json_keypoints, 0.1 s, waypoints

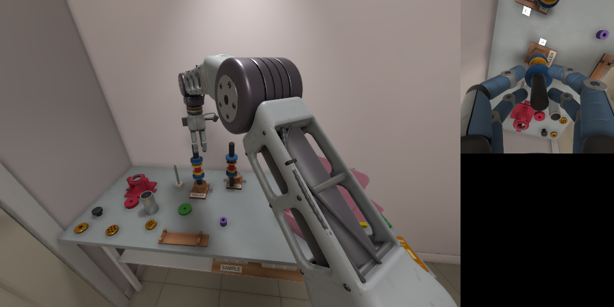R 896 386 1028, 0 -1 -100, -93 -36 1, 29, tips 18 -22 146, 18 22 147, -18 23 146, -18 -22 147. Base. Camera 317 198 1360, 85 8 -52, 9 -100 0
{"arm": {"points": [896.4, 386.7, 1147.8, 918.5, 394.8, 1027.7, 873.3, 377.2, 1027.9], "thumb": [18.5, -22.3, 146.4], "index": [18.4, 22.3, 146.5], "middle": [-18.4, 22.7, 146.3], "ring": [-18.4, -22.3, 146.8]}, "base": [0.0, 0.0, 0.000]}

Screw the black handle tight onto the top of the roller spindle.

{"arm": {"points": [895.8, 386.3, 1148.2, 912.7, 391.2, 1028.1, 877.8, 380.2, 1028.4], "thumb": [18.4, -15.6, 146.4], "index": [18.4, 15.5, 146.5], "middle": [-18.4, 22.9, 146.5], "ring": [-18.4, -14.5, 146.8]}, "base": [0.5, 0.0, 0.000]}
